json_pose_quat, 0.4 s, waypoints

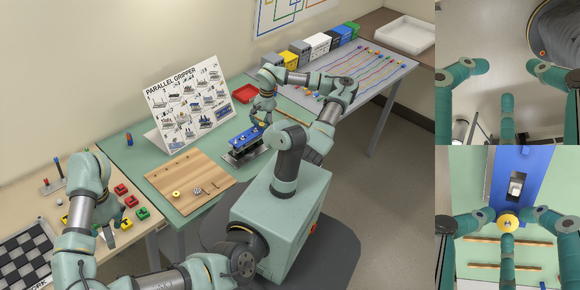R 325 -511 124, 0 0 -100, 84 -54 0, 33, tips 0 -25 147, 21 12 146, -21 12 147. L 353 320 299, 0 0 -100, 0 -100 0, 50, tips 0 33 147, 29 -16 147, -29 -17 146. Base. Camera -174 647 1130, 39 -63 -67, -84 -55 3
{"right": {"position": [0.325, -0.511, 0.124], "rotation": [0.000, -0.878, -0.478, -0.001], "gripper": 0.033, "thumb": [0.000, -0.025, 0.147], "index": [0.021, 0.012, 0.146], "middle": [-0.021, 0.012, 0.147]}, "left": {"position": [0.353, 0.320, 0.299], "rotation": [0.001, -1.000, 0.000, 0.001], "gripper": 0.050, "thumb": [0.000, 0.033, 0.147], "index": [0.029, -0.016, 0.147], "middle": [-0.029, -0.017, 0.146]}, "base": [0.000, 0.000, 0.000]}

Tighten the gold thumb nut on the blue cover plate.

{"right": {"position": [0.324, -0.511, 0.124], "rotation": [0.001, -0.882, -0.472, 0.000], "gripper": 0.029, "thumb": [0.000, -0.021, 0.147], "index": [0.018, 0.010, 0.146], "middle": [-0.017, 0.010, 0.147]}, "left": {"position": [0.353, 0.321, 0.299], "gripper": 0.051}}
